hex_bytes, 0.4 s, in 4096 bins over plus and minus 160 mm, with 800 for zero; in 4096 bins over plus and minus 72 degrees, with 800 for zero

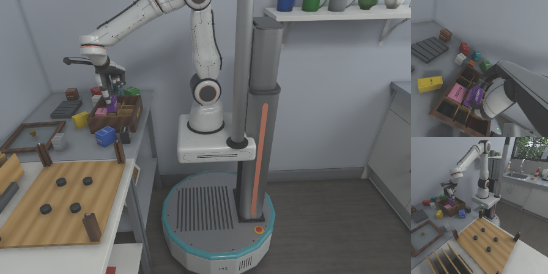R -434 526 1121, 0 100 -2, -4 2 100, 51, tips 21 30 176, 33 103 178, 8 103 177, -14 61 79, -31 59 72. Base. Camera 1441, -1 55 83, 100 1 0

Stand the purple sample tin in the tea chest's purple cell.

7F980D97D800800800BAE800800800800800800800800800800800800800800800800800800
